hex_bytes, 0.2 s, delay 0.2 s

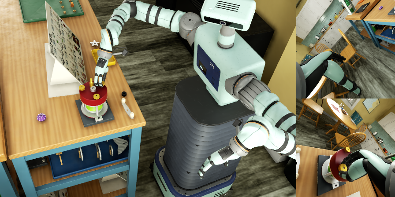R -125 1035 1057, 0 100 1, -41 1 -91, 15, tips 13 27 103, 21 56 105, 5 55 104. L 288 940 582, 0 100 0, 92 0 40, 81, tips 13 10 103, 18 -89 104, 3 -90 105. Base. Camera 1188, 6 73 68, 100 -8 0

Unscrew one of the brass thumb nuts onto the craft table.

7FB8077FC7F7817262FEC7E876C87480C84782880084C82F800800800800800800000800800800800800800800800800800800800
